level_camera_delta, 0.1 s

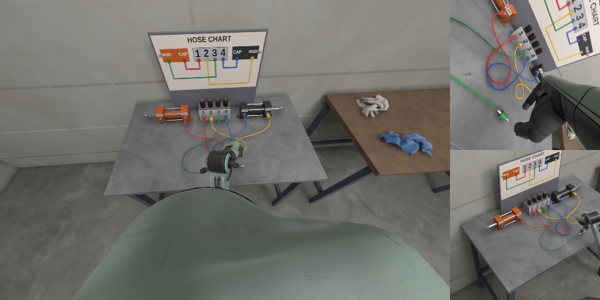R 58 655 358, 42 91 1, -2 0 100, 19, tips 20 29 149, 20 83 150, 8 52 90, -14 48 80. Base. Head -20 57. Camera 778, 0 84 54, 100 0 0

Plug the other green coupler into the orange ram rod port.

R500517500500500500499t500500499i500500500m500500500r500501500 B500500500
